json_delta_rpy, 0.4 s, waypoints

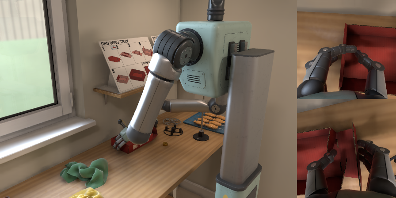R 582 -179 39, 43 -3 -90, -6 -100 0, 54, tips 0 -34 145, 23 34 147, 0 38 147, -23 37 147. L 570 45 37, 61 3 -79, 3 -100 -1, 59, tips 0 31 145, 23 13 125, 0 -46 147, -23 -31 147. Base. Camera -467 955 757, 64 -71 -31, -74 -67 0

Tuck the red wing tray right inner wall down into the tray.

{"right": {"position": {"x": -0.4, "y": 24.9, "z": 19.2}, "rotation": {"roll": 0.1, "pitch": -2.4, "yaw": 0.0}, "grip": 0.26, "thumb": {"thumb_x": 0.0, "thumb_y": 15.4, "thumb_z": -3.0}, "index": {"index_x": 0.0, "index_y": -8.1, "index_z": -0.9}, "middle": {"middle_x": 0.0, "middle_y": -10.3, "middle_z": -0.8}, "ring": {"ring_x": 0.0, "ring_y": -11.9, "ring_z": -2.0}}, "left": {"position": {"x": -0.6, "y": 1.5, "z": -8.1}, "rotation": {"roll": 0.1, "pitch": 0.7, "yaw": -0.2}, "thumb": {"thumb_x": 0.0, "thumb_y": -0.1, "thumb_z": 0.1}, "index": {"index_x": 0.0, "index_y": 5.5, "index_z": 0.0}, "middle": {"middle_x": 0.0, "middle_y": 0.1, "middle_z": 0.1}, "ring": {"ring_x": 0.0, "ring_y": -0.2, "ring_z": 0.0}}, "base": {"forward": 0.0, "left": 0.1, "turn_left": 0.1}}
